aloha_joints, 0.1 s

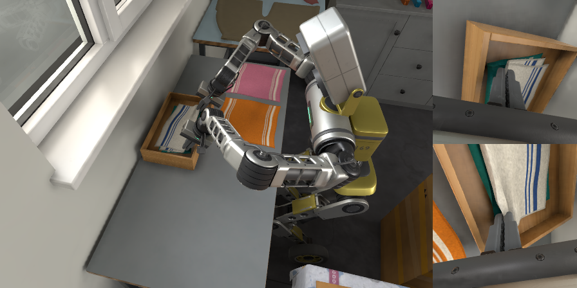R joints 107 38 -104 107 -108 75 -11, 520 -145 70, 50 -5 -87, 86 -10 50, 3. L joints 116 23 -117 97 -96 58 -20, 545 67 70, 50 -6 -87, 86 -10 50, 2. Torso joints 240. Base. Camera 367 723 931, 6 -62 -78, -100 -10 0
[2.031, 0.400, -2.047, 1.691, -1.681, 1.020, -0.345, 0.02, 1.873, 0.662, -1.819, 1.875, -1.877, 1.316, -0.186, 0.02, 0.240, 0.000, 0.000, 0.000]

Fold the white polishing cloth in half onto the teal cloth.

[2.031, 0.400, -2.047, 1.691, -1.681, 1.021, -0.345, 0.14, 1.873, 0.662, -1.819, 1.875, -1.877, 1.316, -0.185, 0.13, 0.240, 0.000, 0.000, 0.000]
